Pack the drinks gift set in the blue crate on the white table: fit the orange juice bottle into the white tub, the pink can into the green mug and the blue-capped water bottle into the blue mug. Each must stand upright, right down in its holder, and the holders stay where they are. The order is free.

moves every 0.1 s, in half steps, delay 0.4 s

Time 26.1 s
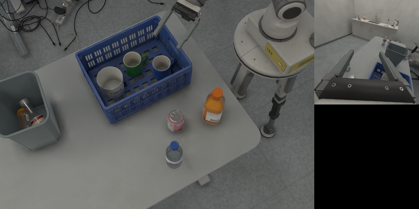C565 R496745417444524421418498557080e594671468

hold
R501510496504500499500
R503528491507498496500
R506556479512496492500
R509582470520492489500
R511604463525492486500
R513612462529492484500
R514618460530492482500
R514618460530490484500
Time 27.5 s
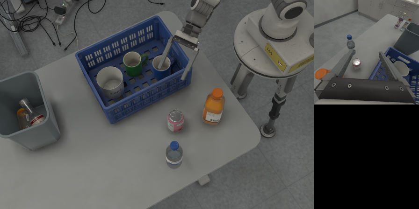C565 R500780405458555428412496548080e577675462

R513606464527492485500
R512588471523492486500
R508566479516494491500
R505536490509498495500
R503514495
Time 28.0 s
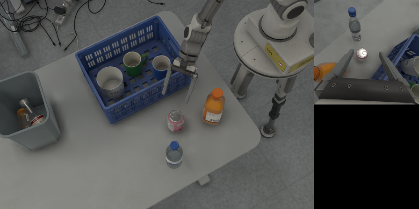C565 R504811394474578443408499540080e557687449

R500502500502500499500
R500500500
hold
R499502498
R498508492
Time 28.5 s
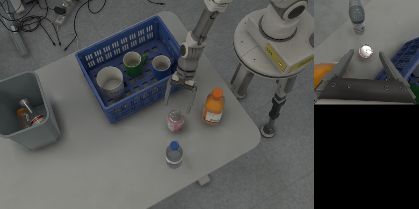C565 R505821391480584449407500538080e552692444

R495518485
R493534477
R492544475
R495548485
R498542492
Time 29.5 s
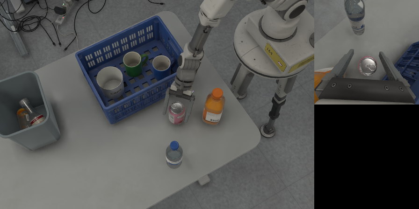C565 R504833386480584449407500537080e546701437

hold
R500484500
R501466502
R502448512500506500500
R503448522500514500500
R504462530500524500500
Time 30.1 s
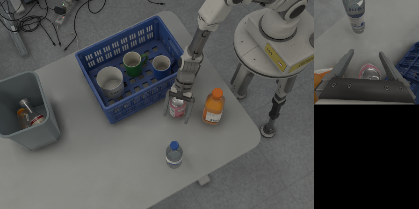C565 R504835386480584449407500537080e545703435

R502482533500532500500
R504496537502538499500
R504500537502538499500
R502506537502536499500
R501512535500534500500
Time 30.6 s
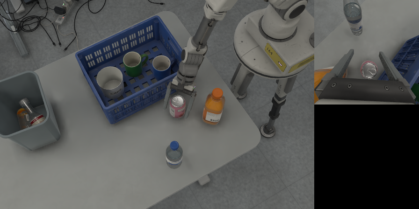C565 R504824391474584452412500548080e553693439

R503530528500522500500
R502544520
R501550510
R501540502
R500524500
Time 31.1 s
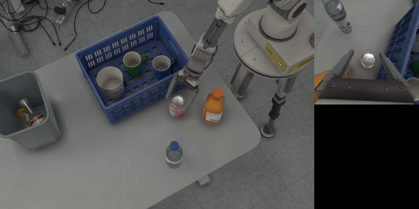C565 R505826400461584462431500572080e559693430

hold
hold
hold
R500500500501502497500
R501500502504508494500
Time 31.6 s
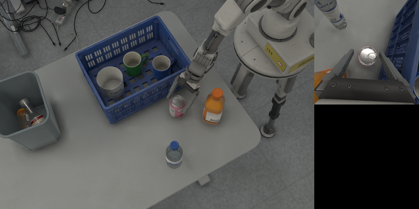C565 R505835402461584463432500573080e555700425

R501502504508514491500
R501502504509518489500e513494494
R499502504511518488500e513494494
R499500504509516489500e511496496
R499500504508512491500
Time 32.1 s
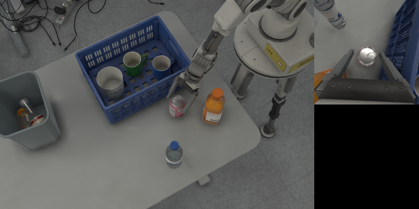C565 R505835402461586466434500575080e556699425

R499500504504508494500
hold
R500500500501502497500
hold
hold
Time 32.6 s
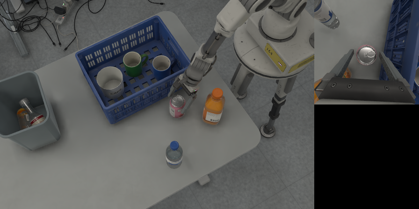C565 R505835403466591477444500583080e558698424

hold
R500500500500500500460
R500500500500500500460
R500500500500500500460
R500500500500500500490
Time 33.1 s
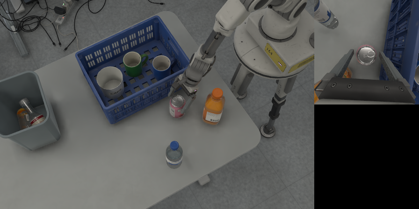C565 R505835403467592478446500584080e557698425

R500490500500500500490
R500474500500500500490
R498444501
R500414500
R500388500
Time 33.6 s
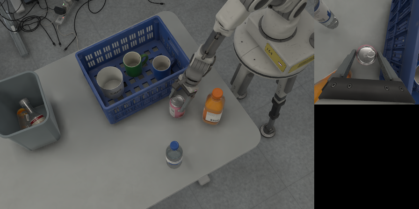C565 R505835403467592478446500584065e557698425

R500376500
R495374504
R490374509498500501500
R476386525498506501500
R456402546498514501500e529480570
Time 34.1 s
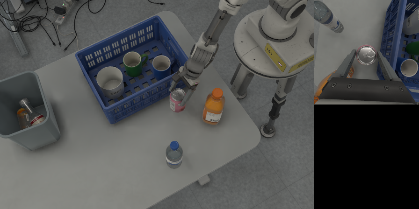C565 R505817403467592479446500584065e562687440

R437432565500524500500e507492554
R422460582500530500500e488504546
R420484585500530500500e476512537
R424494582498528501500e474514530
R438496567501524502500e476512518
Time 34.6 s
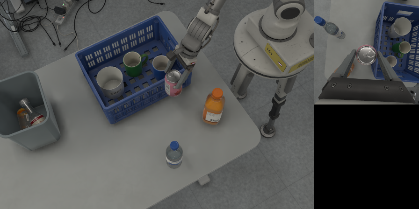C565 R499790410465592481451500587065e571678464

R457498548501516502500e484508509
R474498530500510500500
R484498516
R492498507500504500500
hold
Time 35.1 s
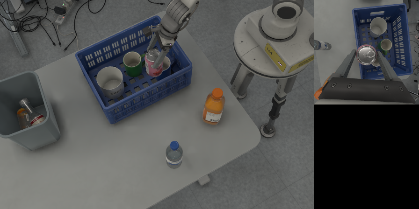C565 R482787429462592489473500596065e566680473

hold
R501498502
hold
R499498503
R489498512500502500500
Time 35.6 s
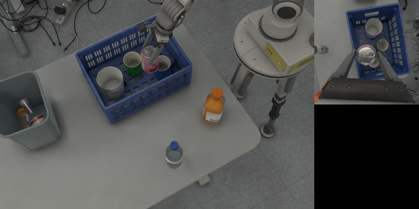C565 R479787432461592491477500597065e564681474

R475498527500506500500
R455502550500510500500
R438508569501514502500
R427522581501518502500
R429536580500518500500
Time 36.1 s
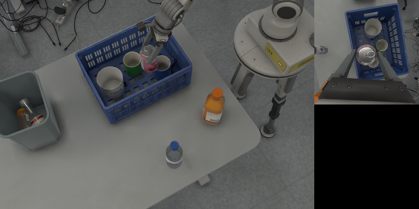C565 R476787434461592491478500598065e563681475

R441558565500512500500
R457574550
R478572524
R494560506
R500546500
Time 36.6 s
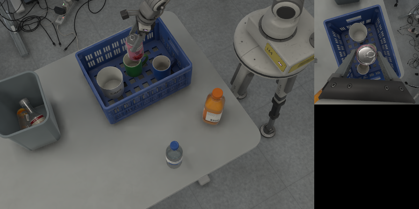C565 R462792451461592496490500600065e555687480

R502538499
R502540499
R501546497
R502558499
R501568502
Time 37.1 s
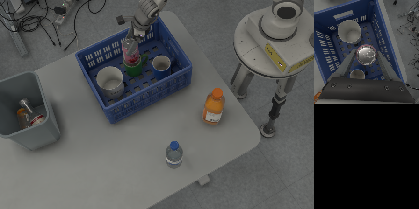C565 R457808456460592497491500600065e545695481

R502566499
R500556500
R500540500
R500530500
R502514499
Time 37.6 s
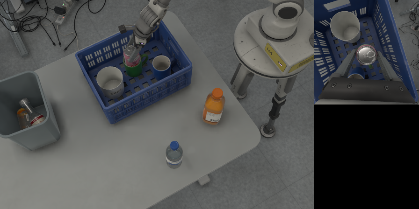C565 R458824455460592497491500600065e537703477

hold
R503502501
hold
hold
R502504499500500500515
